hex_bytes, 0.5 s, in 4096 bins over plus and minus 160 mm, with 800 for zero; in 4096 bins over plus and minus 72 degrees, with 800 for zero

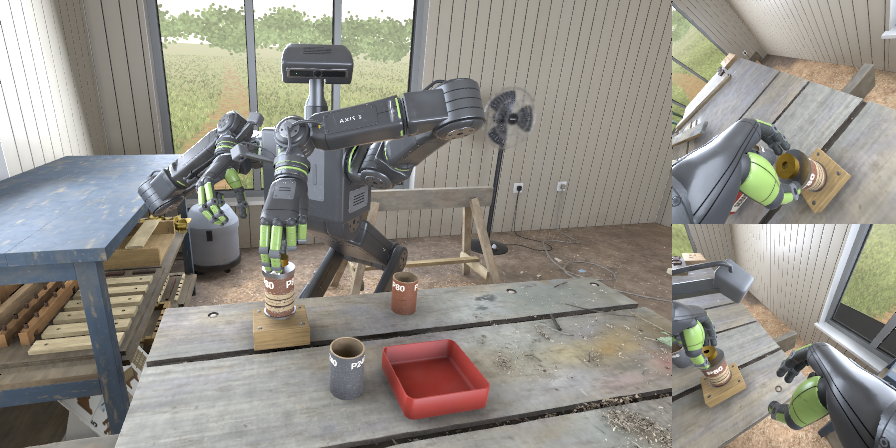R -211 251 772, 40 86 -33, -64 0 -77, 34, tips 15 22 124, 24 72 125, 6 71 125, -10 40 66, -22 39 60. L -97 282 630, 0 100 1, 8 -1 100, 46, tips 15 -16 124, 24 -77 125, 6 -77 125, -10 -40 64, -22 -40 57. Base. Camera 441, 1 33 95, 100 -2 0

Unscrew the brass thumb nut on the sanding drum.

803802803800800800A398008008008008008008008008008008008008008008007F78068037FE7FADAB83C8008008008008008008008008008017FF81180A7FF814800800800
